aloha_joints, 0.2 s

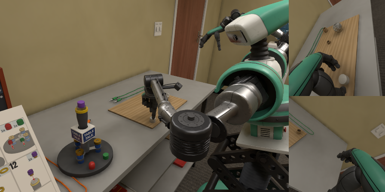R joints 62 118 -15 121 113 -74 21, 396 -376 300, 0 0 -100, 100 0 0, 96, tips 15 -12 123, 21 106 124, 4 106 125, -13 107 122, -28 104 102. L joints 63 80 -50 129 90 -58 -9, 438 191 55, -1 0 -100, -58 81 1, 50, tips 15 -14 124, 24 -79 125, 6 -79 125, -10 -41 66, -21 -39 59. Torso joints 157. Base. Camera 21 890 496, 51 -76 -40, -82 -57 4
[1.091, 1.389, -0.864, 2.260, 1.571, -1.008, -0.149, 0.52, 0.015, -0.014, 0.124, 0.024, -0.079, 0.125, 0.006, -0.079, 0.125, -0.010, -0.041, 0.066, -0.021, -0.039, 0.059, 1.087, 2.067, -0.270, 2.118, 1.975, -1.291, 0.372, 1.00, 0.015, -0.012, 0.123, 0.021, 0.106, 0.124, 0.004, 0.106, 0.125, -0.013, 0.107, 0.122, -0.028, 0.104, 0.102, 0.157, 0.000, 0.000, 0.000]

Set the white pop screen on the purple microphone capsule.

[1.068, 1.395, -0.877, 2.258, 1.554, -0.979, -0.159, 0.46, 0.015, -0.018, 0.124, 0.024, -0.075, 0.125, 0.006, -0.075, 0.125, -0.010, -0.041, 0.065, -0.022, -0.039, 0.059, 1.086, 2.067, -0.269, 2.118, 1.975, -1.291, 0.373, 1.00, 0.015, -0.012, 0.123, 0.021, 0.106, 0.124, 0.004, 0.106, 0.125, -0.013, 0.107, 0.122, -0.028, 0.104, 0.102, 0.157, 0.000, 0.000, 0.000]
